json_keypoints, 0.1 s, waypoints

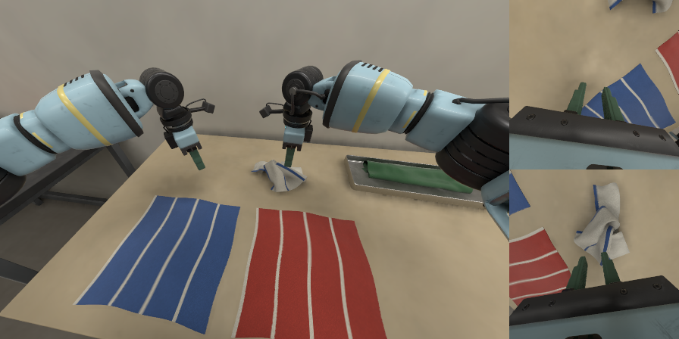R 604 -104 959, 0 1 -100, 97 -23 0, 27. L 586 164 964, 4 -13 -99, -88 -47 3, 30. Base. Head 0 43. Camera 207 0 1287, 73 0 -68, 0 -100 0
{"right": {"points": [604.0, -104.8, 1079.0, 581.0, -98.4, 959.1, 626.5, -108.9, 958.9]}, "left": {"points": [581.5, 179.6, 1083.0, 564.3, 151.9, 964.8, 608.6, 175.3, 963.5]}, "base": [0.0, 0.0, 0.000], "head": [-0.001, 0.752]}

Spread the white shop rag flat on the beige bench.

{"right": {"points": [624.0, -124.0, 1069.0, 601.3, -117.1, 949.1, 646.1, -130.2, 948.9]}, "left": {"points": [572.6, 154.1, 1083.6, 557.1, 127.6, 964.9, 595.7, 159.6, 963.4]}, "base": [0.0, -0.3, -0.001], "head": [-0.001, 0.755]}
